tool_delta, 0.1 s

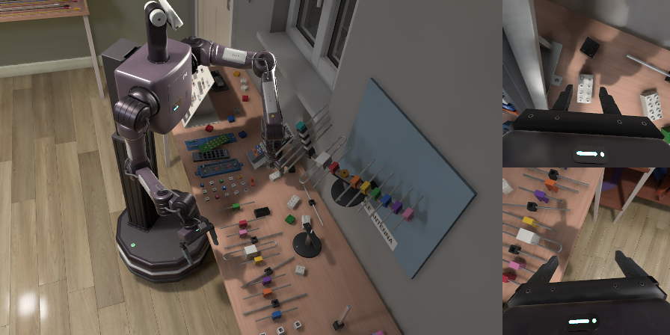R -57 1340 822, 34 88 -34, -71 0 -71, 110. L 247 1396 1302, 22 96 16, 58 0 -82, 50. Base. Camera 1448, 6 73 68, 100 -9 0

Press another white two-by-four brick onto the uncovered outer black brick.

R500500500 L500500501500500500500 B500500500
